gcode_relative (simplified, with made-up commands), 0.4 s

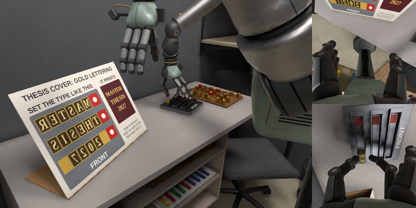R 480 -409 917, -7 1 -100, -98 19 7, 23, tips 0 -22 145, 23 97 134, 0 20 146, -23 96 134. L 408 51 1179, 0 0 -100, 0 -100 0, 126, tips 0 76 145, 23 -74 147, 0 -74 147, -23 -74 147. Base. Camera 147 613 1316, 35 -85 -39, -92 -38 1

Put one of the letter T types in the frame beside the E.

T1 G91 G1 X-65.2 Y-57.8 Z8.0 A0.1 B-0.1 C-7.8 S23.8
T1 M100 (index) 0.0 1.9 -1.0
T1 M100 (ring) 0.0 1.9 -2.2
T2 G91 G1 X-0.2 Y-0.3 Z0.1
